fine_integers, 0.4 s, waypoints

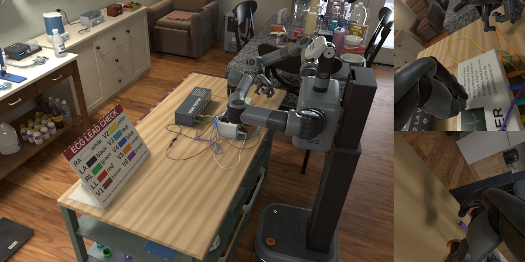R 334 -484 49, 13 42 -90, -94 33 2, 27, tips 17 17 107, 27 76 109, 6 44 75, -13 40 67. L 473 -264 125, -1 0 -100, -28 96 1, 0, tips 16 -41 122, 24 -52 125, 6 -51 125, -13 -51 121. Base. Camera 177 1485 1129, 24 -79 -57, -96 -28 0
33390,-48362,4871,-15888,22528,3899,2678,1734,1657,10716,2661,7560,10865,560,4409,7499,-1310,4019,6671,47278,-26422,12543,4367,-31022,-80,0,1557,-4143,12211,2388,-5168,12499,560,-5127,12457,-1293,-5116,12115,0,0,0

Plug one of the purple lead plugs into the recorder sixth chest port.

35026,-48255,3635,-15513,21204,-651,2677,1738,1557,10717,2611,7569,10859,560,4411,7510,-1330,4011,6604,47191,-26411,12579,4367,-31034,-71,0,1574,-4262,12123,2385,-5030,12457,560,-4974,12377,-1264,-5098,12123,-2,0,3
